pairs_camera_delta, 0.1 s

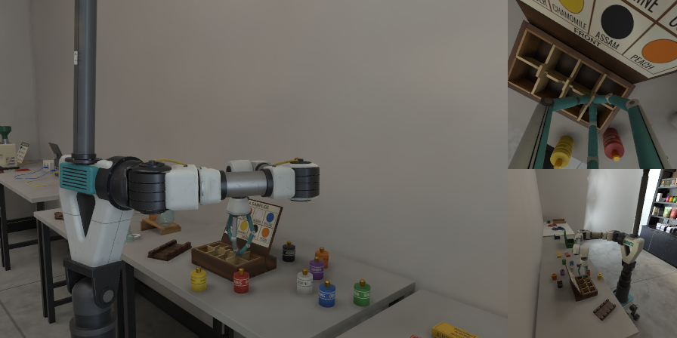R -54 293 1531, -1 98 21, 69 16 -70, 1, tips 0 -10 199, 5 4 199, -3 3 199. Base. Camera 610, 1 -99 -16

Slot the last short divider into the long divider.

position x=+0 y=+4 z=+1 rotation rx=+0.4 ry=+0.0 rz=-0.1 grip=-1 thumb thumb_x=+0 thumb_y=+6 thumb_z=-2 index index_x=-7 index_y=-4 index_z=-3 middle middle_x=+7 middle_y=-4 middle_z=-3 | base forward=+0 left=+0 turn_left=+0.0
